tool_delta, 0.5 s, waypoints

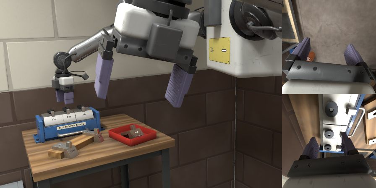R -345 224 1162, -3 100 1, 67 3 -74, 63. L -5 61 361, -28 95 16, 92 23 31, 94. Base. Camera 371, -1 18 98, 100 5 0

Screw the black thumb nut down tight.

R497496405524485478507 L500500500 B500500500
